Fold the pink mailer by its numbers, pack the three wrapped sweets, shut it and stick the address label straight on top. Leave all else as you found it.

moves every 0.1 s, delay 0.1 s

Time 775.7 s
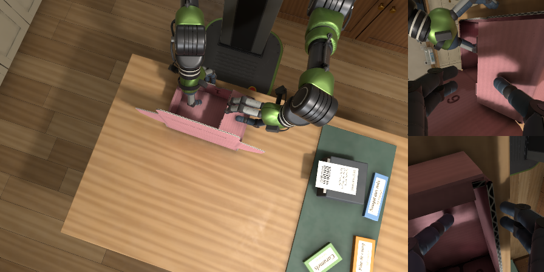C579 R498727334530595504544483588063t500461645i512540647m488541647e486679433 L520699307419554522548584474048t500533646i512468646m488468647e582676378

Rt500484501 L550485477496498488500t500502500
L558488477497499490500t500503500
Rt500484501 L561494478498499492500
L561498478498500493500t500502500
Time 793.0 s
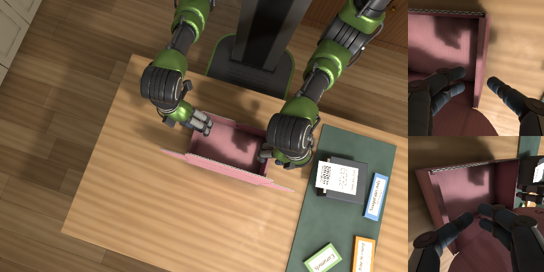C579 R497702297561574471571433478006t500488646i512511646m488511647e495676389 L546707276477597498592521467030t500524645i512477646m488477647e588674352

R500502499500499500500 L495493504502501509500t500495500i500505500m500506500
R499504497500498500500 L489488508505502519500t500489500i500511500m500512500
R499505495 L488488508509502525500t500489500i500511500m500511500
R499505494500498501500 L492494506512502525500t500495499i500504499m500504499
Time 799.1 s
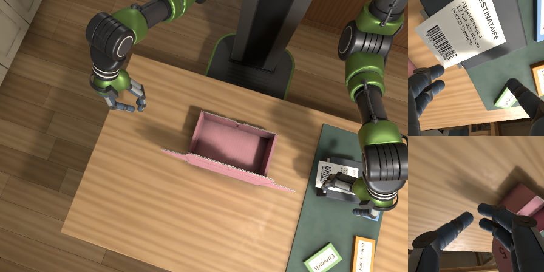C579 R450694311530592474591480535006t500488646i512511646m488511647e491678397 L591701247483598490570505429086t500552646i512449647m488449647e601673346

L497507441497508502500
L493507442498507502500
L490507442498507502500
L487507442498506502500
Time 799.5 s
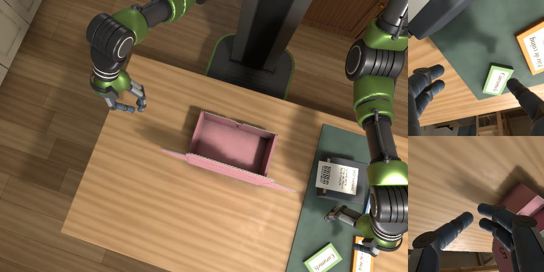C579 R450694311529592474592481535006t500488646i512511646m488511647e491678397 L591704225479597490562505422086t500552646i512449647m488449647e601665329

L485508444498506502500
L488506460498504502500
L493502480
hold
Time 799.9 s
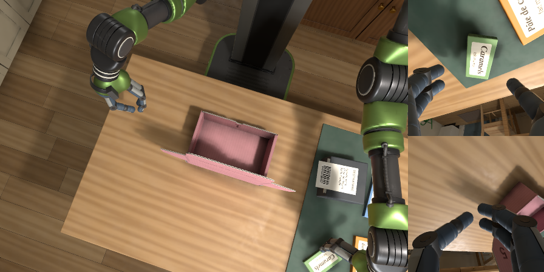C579 R450695311529592475592480535006t500488646i512511646m488511647e491678398 L587707204476597490556505417086t500552646i512449647m488449647e599650311

L499498501499500500500
hold
L499501501
L497514501500501500500
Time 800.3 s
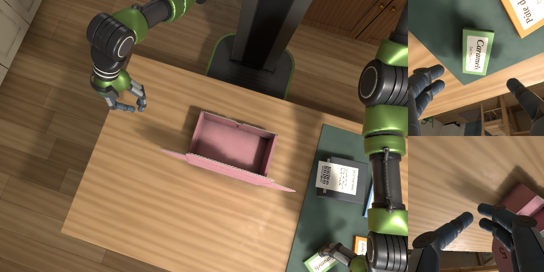C579 R450694311529592474592480535006t500488646i512511646m488511647e492678398 L587707204476597489556504417086t500552646i512449647m488449647e599650311

L495531502500502500500
L496541503499502500500
L497542503
L499534502
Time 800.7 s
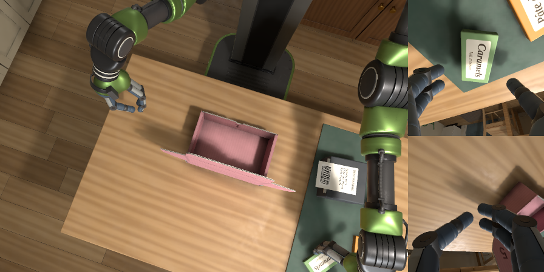C579 R450695311530592475592480535006t500488646i512511646m488511647e491678398 L585718204476597489554504416086t500552646i512449647m488449647e598649310

L499526502
L500515502
hold
L500501502
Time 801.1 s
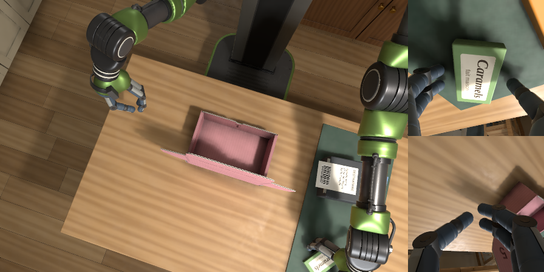C579 R450694311529592474592480535006t500488646i512511646m488511647e491678398 L585727204476596489554504416085t500552646i512449647m488449647e598647308

hold
hold
Lt500498500i500502500m500502500
Lt500489500i500510500m500511500
Lt500488500i500511500m500512500
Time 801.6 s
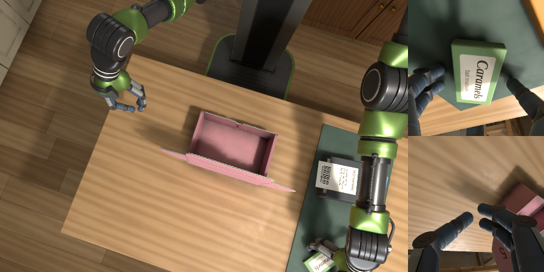C579 R450695311530592474592480535006t500488646i512511646m488511647e491678397 L585727204476596488554503416085t500551646i512449647m488450647e598647307

Lt500488500i500512500m500512500
Lt500488500i500512500m500512500
Lt500488500i500512500m500512500
Lt500494500i500512500m500505500
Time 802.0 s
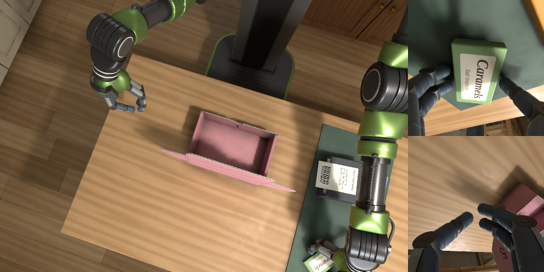C579 R450695311530592474592480535006t500488646i512511646m488511647e491678397 L585727204476596489554504416062t500539646i512458647m488462647e598646307

Lt500499500i500501500m500501500
Lt500496499i500499500m500504499
Lt500493498i500501499m500507498
Lt500492498m500508498
L501490503t500492499i500504500m500509499
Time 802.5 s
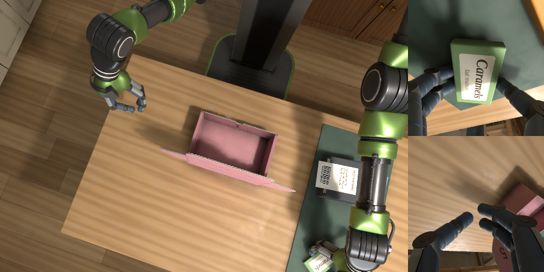C579 R450695311530592474592480535006t500488646i512511646m488511647e491678397 L585727204476596489554504416053t500534645i512463646m488465647e598646307

L501476503
L501457502m500510499
L500443502
L502444514500499500500
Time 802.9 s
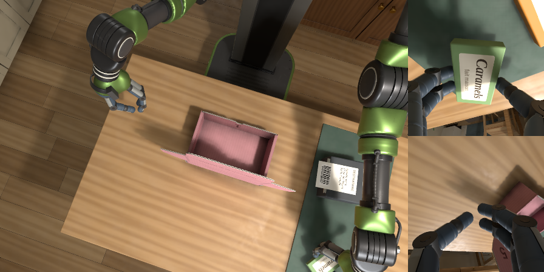C579 R450695311529592475592480535006t500488646i512511646m488511647e491678398 L585715204476596489554504416052t500534645i512464646m488466647e598651311

L503453528500497500500
L506470546501495500500
L507482557501493500500
L507491565501492500500
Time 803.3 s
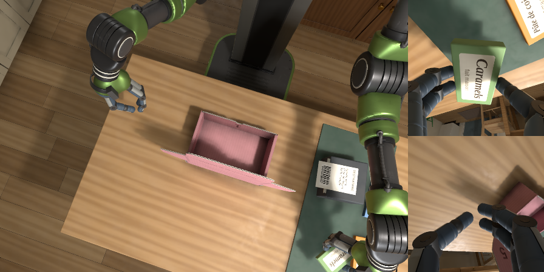C579 R450695311530592475592480535006t500488646i512511646m488511647e492678398 L586702215477596487558503419052t500534645i512464647m488466647e599658319

L506495568501491501500
L504497568501490501500
L503498568501489500500
L499498567501489500500
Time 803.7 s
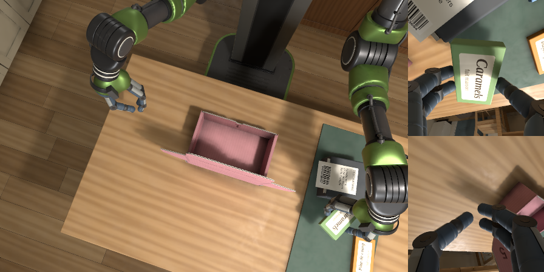C579 R450694311530592475592480535006t500488646i512511646m488511647e491678397 L588700238478596485567504426052t500534645i512464647m488466647e601671339

L494498566501488500500
L479499557501486500500
L462500545501485500500
L447501532501486500500
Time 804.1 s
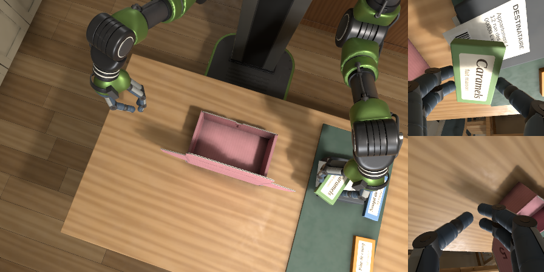C579 R450694311529592474592480535006t500488646i512511646m488511647e491678397 L584699260480596482578504437052t500534645i512464647m488466647e601677358

L440502525501487500500
L438502522501489500500
L437502521500490500500
L438502521500492501500
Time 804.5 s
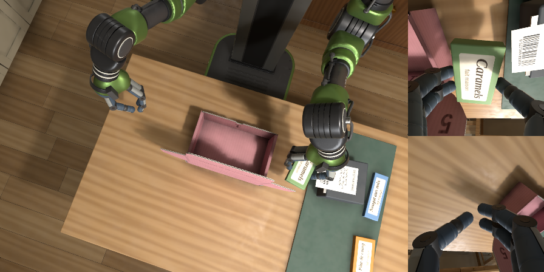C579 R450695311530592475592480535006t500488646i512511646m488511647e491678397 L560700270484596479588504452052t500534645i512464647m488466647e595677360

L438502521500493501500
L438502521500494501500
L437503521500494500500
L438504520499495501500
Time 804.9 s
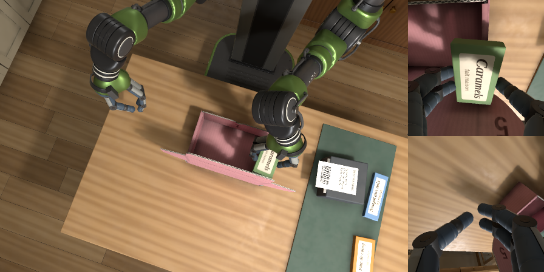C579 R450695311529592474592480535006t500488646i512511646m488511647e491678397 L537701277486596477591504460052t500534645i512464647m488466647e585674357

L438504520498497502500
L438504520497498503500
L440503519497499503500
L457502514
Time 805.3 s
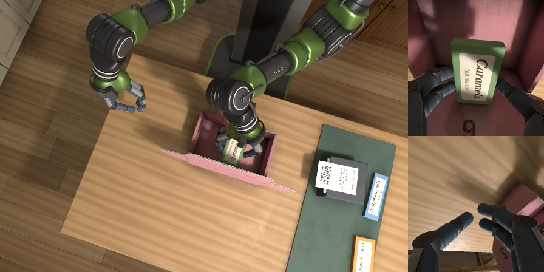C579 R450695311530592474592480535006t500488646i512511646m488511647e491678397 L514703284485595473593504463052t500534645i512464647m488466647e574670355

L478501508499500502500
hold
hold
hold
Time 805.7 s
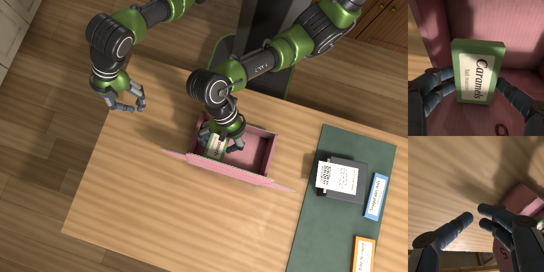C579 R450695311530592474592480535006t500488646i512511646m488511647e491678397 L508704286483595472593505463052t500534645i512464647m488466647e571669355

hold
hold
L501514500503498498500
L501530500505495497500
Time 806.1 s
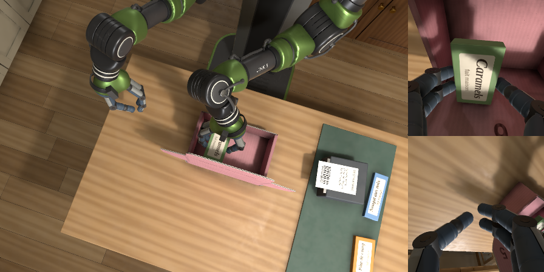C579 R450695311530592474592480535006t500488646i512511646m488511647e491678397 L508705286484595473593505463052t500534645i512464647m488466647e571669355

L501542500505495497500
L502543500
L502540500
L502535501
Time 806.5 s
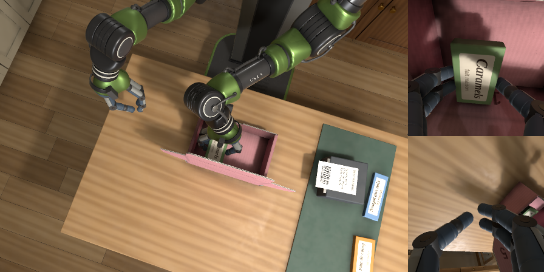C579 R450695311530592474592480535006t500488646i512511646m488511647e491678397 L508720285488597477595504468052t500534645i512464647m488466647e570668353

L501528501
L501520501
L501510501
hold
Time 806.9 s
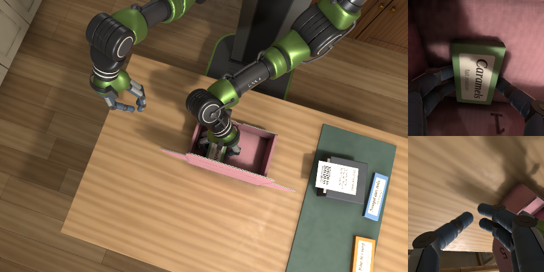C579 R450695311530592474592480535006t500488646i512511646m488511647e491678397 L508728285488596477595504468052t500534645i512464646m488466647e569668353

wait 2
Lt500496499i500502500m500505499
Lt500501500i500501500m500501500
L502503501t500502500i500498500m500498500
Lt500503500i500496500m500497500
Lt500504500i500495500m500496500
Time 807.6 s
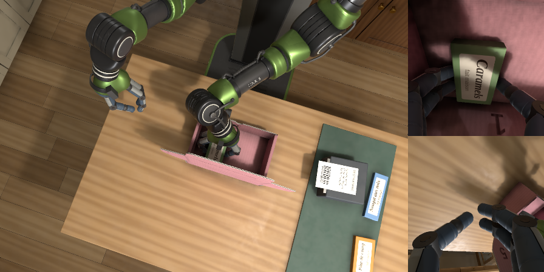C579 R450695311530592474592480535006t500488646i512511646m488511647e491678397 L508728285488596476595504468055t500535645i512463646m488463647e569668353

Lt500510501i500491501m500492500
Lt500513501i500489501
Lt500514501i500488501
Lt500513500i500491500
L503503501500500500500t500512500i500494499
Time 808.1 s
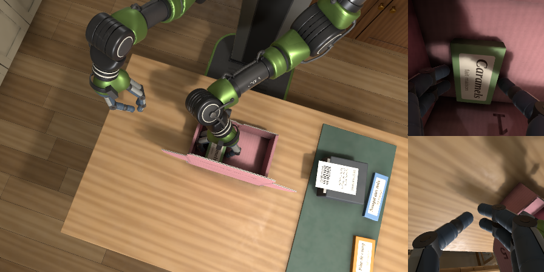C579 R450695311530592474592480535006t500488646i512511646m488511647e491678397 L508728285488596476595504468070t500542645i512453647m488456647e569668353

L502496501
L502483501t500504501i500500499
L501466501t500495500i500502500m500502500
L501452501t500484499i500509500m500507499
